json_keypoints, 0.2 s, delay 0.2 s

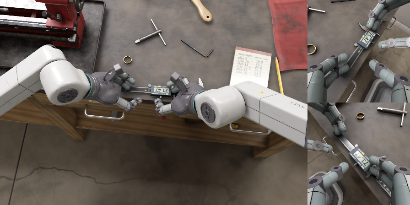R 547 -140 31, 35 50 -79, 79 -61 -3, 40, tips 0 -29 145, 12 28 147, -12 29 147. L 546 -47 32, 25 -59 -77, -85 -52 12, 39, tips 0 29 146, 12 -28 146, -12 -27 146. Camera 240 -136 903, 31 3 -95, 10 -100 0
{"right": {"points": [504.8, -200.0, 126.3, 523.2, -121.8, 32.3, 570.8, -158.3, 30.4], "thumb": [0.0, -28.8, 145.3], "index": [11.5, 27.9, 146.6], "middle": [-11.5, 29.0, 146.7]}, "left": {"points": [515.6, 23.4, 124.4, 520.3, -62.8, 35.9, 570.7, -32.0, 28.6], "thumb": [0.0, 29.2, 145.6], "index": [11.5, -28.0, 146.1], "middle": [-11.5, -26.7, 146.2]}}

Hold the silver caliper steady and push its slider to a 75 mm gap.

{"right": {"points": [504.6, -194.9, 126.7, 523.4, -116.9, 32.8, 570.0, -152.4, 30.9], "thumb": [0.0, -29.1, 145.4], "index": [11.5, 28.3, 146.4], "middle": [-11.5, 25.9, 146.0]}, "left": {"points": [515.8, 22.9, 119.1, 518.2, -64.2, 30.8, 570.8, -32.1, 22.5], "thumb": [0.0, 28.7, 145.1], "index": [11.5, -28.3, 146.2], "middle": [-11.5, -32.7, 148.1]}}
